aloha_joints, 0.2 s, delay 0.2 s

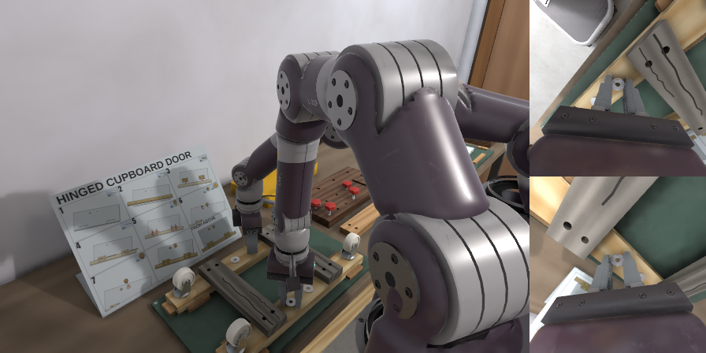R joints -18 79 14 40 0 46 -37, 573 -23 36, 1 1 -100, -82 58 0, 22. L joints -26 43 44 84 0 9 -30, 371 39 38, -1 0 -100, 83 56 0, 22. Torso joints 843. Base. Camera 7 446 636, 65 -60 -47, -69 -72 -3
[-0.451, 0.748, 0.772, 1.466, -0.002, 0.159, -0.520, 0.24, -0.312, 1.382, 0.243, 0.696, 0.005, 0.807, -0.649, 0.24, 0.843, 0.000, 0.000, 0.000]

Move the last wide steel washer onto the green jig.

[-0.453, 0.755, 0.777, 1.462, -0.029, 0.146, -0.492, 0.38, -0.312, 1.398, 0.235, 0.684, 0.006, 0.813, -0.650, 0.38, 0.843, 0.000, 0.000, 0.000]
